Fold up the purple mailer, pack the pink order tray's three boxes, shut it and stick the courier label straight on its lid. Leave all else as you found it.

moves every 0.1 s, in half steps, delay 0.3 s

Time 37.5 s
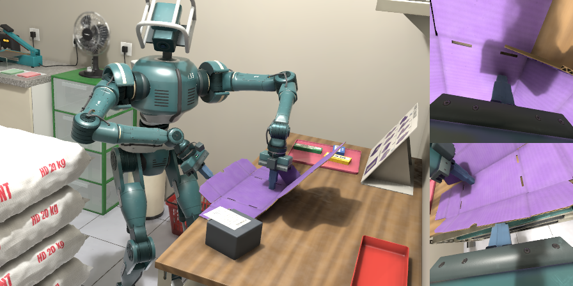C519 R517670632573568493463531412000e408622608 L570674634500600493587496450000e582594707

R555480466501500506500 L498528505501500502500
R555494466500500509500
R551508467501502511500
R546518472502502508500
R539522475502500508500
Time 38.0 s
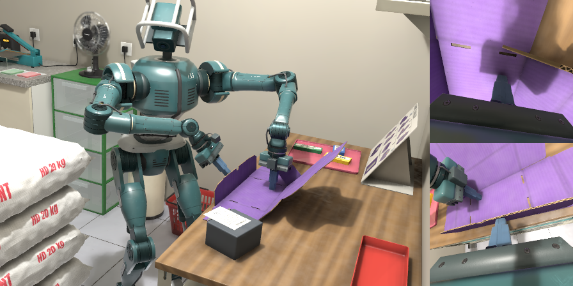C519 R530659624570571494463530412000e418613607 L570675633501600492587495451000e582594706

R530524479501500506500
R517516485
hold
R502504495
hold
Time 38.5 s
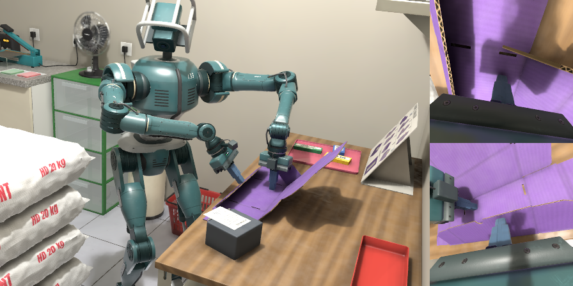C519 R540663619564576495460528413000e431612608 L570675633501600491587495451000e582594706

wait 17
R497502499499502503500
R480490509500508504500
R459478521500514504500
R447480529502520504500
R446486532502524504500
